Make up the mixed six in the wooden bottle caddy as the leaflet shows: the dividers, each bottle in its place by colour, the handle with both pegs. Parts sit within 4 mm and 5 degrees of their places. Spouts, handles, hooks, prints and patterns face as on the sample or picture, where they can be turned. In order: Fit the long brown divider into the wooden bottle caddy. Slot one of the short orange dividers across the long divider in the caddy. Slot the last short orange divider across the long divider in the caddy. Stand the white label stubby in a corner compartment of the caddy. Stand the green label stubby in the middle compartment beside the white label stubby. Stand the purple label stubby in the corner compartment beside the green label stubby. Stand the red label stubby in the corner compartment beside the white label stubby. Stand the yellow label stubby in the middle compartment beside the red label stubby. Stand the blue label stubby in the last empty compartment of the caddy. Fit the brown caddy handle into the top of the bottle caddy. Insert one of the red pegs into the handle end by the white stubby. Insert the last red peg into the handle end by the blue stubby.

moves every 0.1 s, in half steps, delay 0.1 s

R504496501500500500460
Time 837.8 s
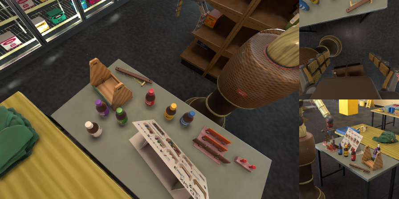C564 R559615426501600501430500571132e630475394

R505486495500496500460
R507468485500492500460
R513454462500484500500
R522450431500476500500
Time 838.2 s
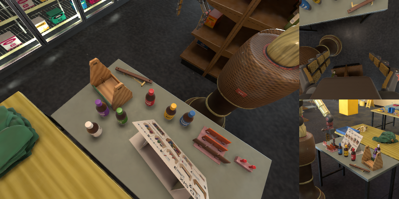C564 R559612424501600501427500569132e631474393

R530464406500470500460
R533484393500468500460
R534508389498468500460
R533524391498468500460
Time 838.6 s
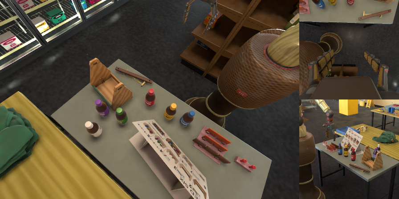C564 R565606405500600502415499552103e640469385

R533534393498468500460
R532536395498468500460
R532540395496468499460
R534544395496466499460
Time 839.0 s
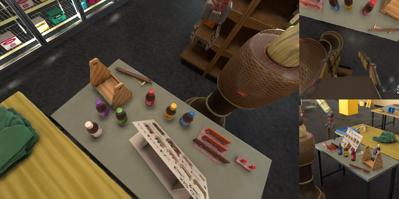C564 R570613383500600502405500532066e643468378

R532546395498466500461
R532548397498468500500
R532548397498468502500
R534550397496468501500
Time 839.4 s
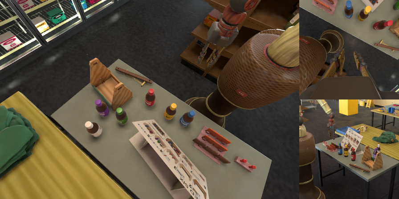C564 R575623362500600502400500510029e640471370

R534550397496466499500
R531550398498468500500
R530550398498468500500
R530552398498468500500
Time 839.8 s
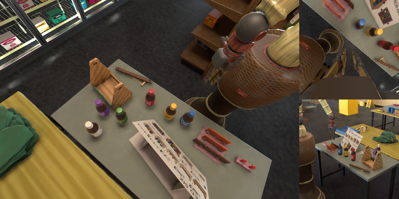C564 R581633341500600502401500487022e634475361

R530552398496466499500
R531552398496468501500
R529552400496468501500
R531554400498468500500
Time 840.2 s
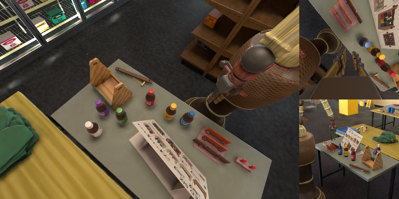C564 R586644321500600501406500465022e629481347

R527554400498466500500
R529554400498466500500
R529556402496468499500
R529556402496468499500
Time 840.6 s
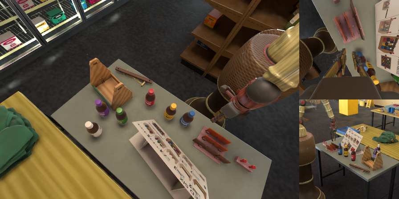C564 R592655300500600502417501444022e626490332

R528560404496468499500
R528560404498468500500
R527562410498468500500
R523562417498470502500
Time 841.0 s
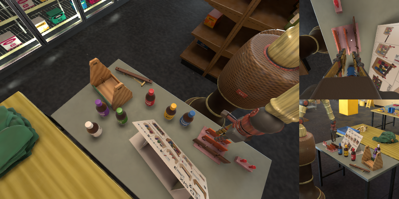C564 R597667280500600502431501427022e626501316

R517558436496480499500
R511546460496490499500
R504528482
hold
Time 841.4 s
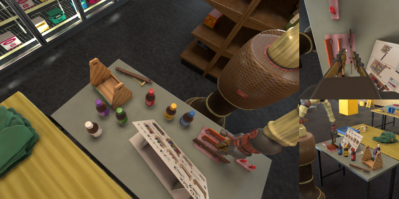C564 R600677269500600501441501420022e626512304

R500500502
hold
hold
hold
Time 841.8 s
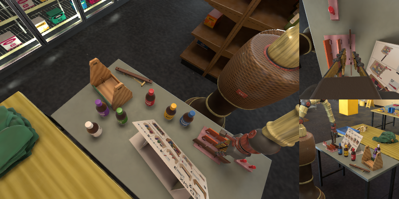C564 R600679268500600500441500420022e626514304

hold
R499496504
R499494504
hold
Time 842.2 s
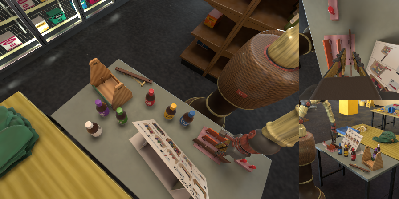C564 R600679268500600500441500420022e626514304

hold
hold
R491508504
R482520506
R482534506
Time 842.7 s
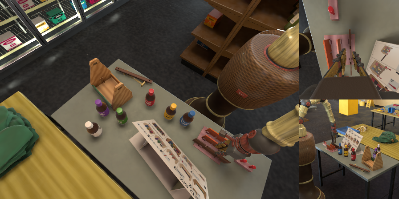C564 R599679268500600500441500420022e625514304

R489538504500500502500
R497536503
R502528502500500502478
R502514502
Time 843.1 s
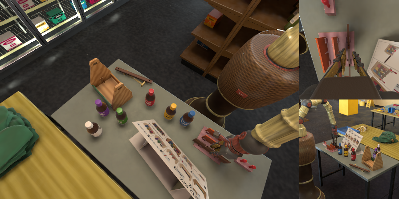C564 R597687268500600500441500419022e622521301

R501504504
hold
R499498504
R500498502
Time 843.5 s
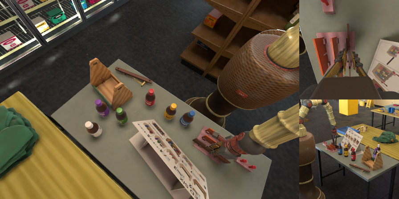C564 R597689268499600500441500419017e622523301

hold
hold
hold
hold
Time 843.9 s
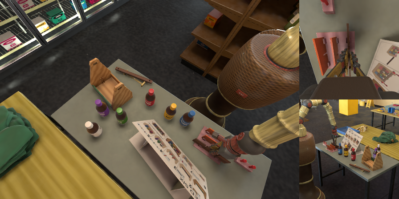C564 R597690268499600500441500419005e622523300

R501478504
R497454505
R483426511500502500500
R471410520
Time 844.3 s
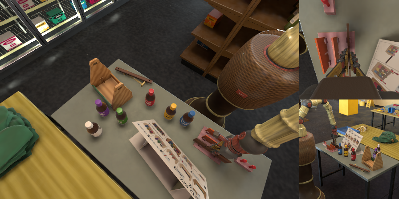C564 R597686269499600500441500419006e622520302

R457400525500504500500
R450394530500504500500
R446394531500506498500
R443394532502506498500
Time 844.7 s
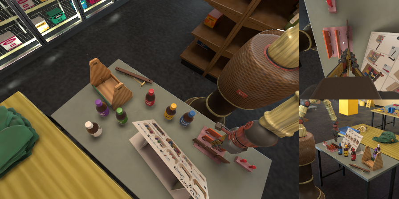C564 R589667273499600499439499421000e623506312

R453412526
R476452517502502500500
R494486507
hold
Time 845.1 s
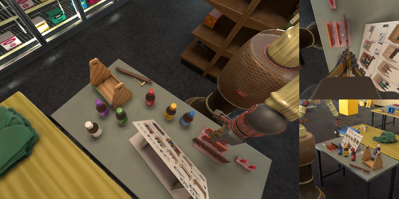C564 R581651278499600500436499423000e624496322

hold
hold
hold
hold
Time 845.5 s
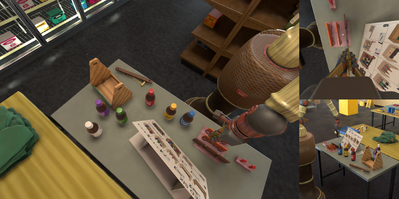C564 R581651278499600501436500423000e624496321

hold
R509508498500500500522
R520522492500498500500
R535540483500496500500
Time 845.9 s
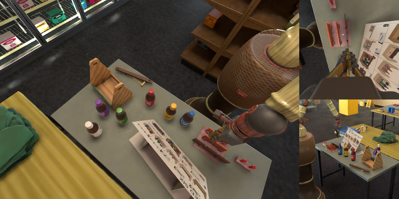C564 R581652278499600500436500423000e624496321

R544552477498496500500
R553562473498496500500
R555568474498496500500
R548568478498496500500
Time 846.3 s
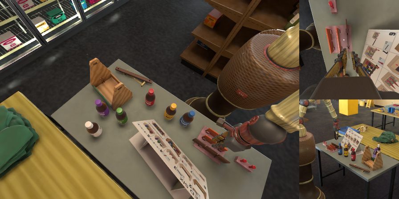C564 R589662273500600500438500421020e625502314

R535564483498496500500
R518550492
R508534500
R502514502
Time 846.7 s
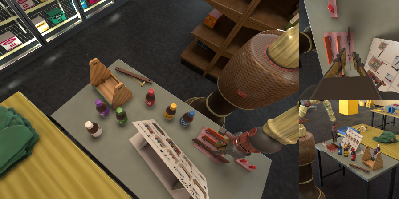C564 R597676269500600500440500420022e625512306

hold
hold
hold
hold
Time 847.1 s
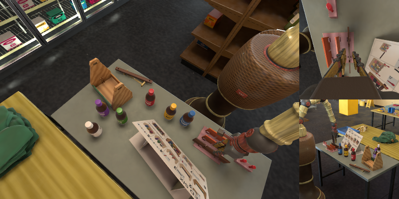C564 R597678269500600500440500420022e625513305

R497512503500502500500
R495526505
R497540505
R498540502
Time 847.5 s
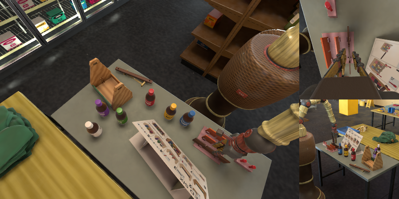C564 R597680269500600500440500420022e623516304

R501536504
R502526502500500500478
R501514504
hold
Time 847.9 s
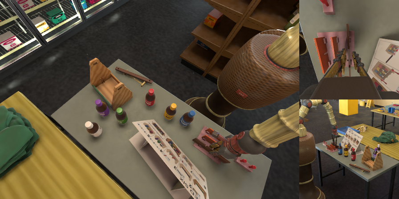C564 R597688269500600500440500420022e621522301

R499498504
hold
R500498502
hold
